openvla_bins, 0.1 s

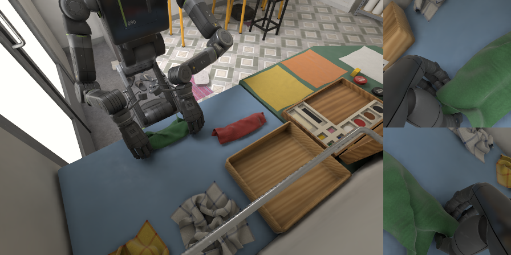R -187 82 740, 2 57 82, 62 63 -46, 27, tips 16 29 122, 21 69 124, 4 73 124, -13 70 122, -27 72 109. L -11 -5 795, 2 57 82, -42 -74 52, 45, tips 15 -18 124, 21 -76 125, 4 -79 125, -13 -74 122, -28 -76 109. Base. Camera 663, -2 -57 -82

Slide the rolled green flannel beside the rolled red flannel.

128 128 128 128 128 128 65 128 127 128 128 128 128 128 128 128 128 128 128 128 128 128 128 128 128 128 128 128 82 128 127 128 129 129 128 128 130 127 128 130 128 128 130 128 128 128 128
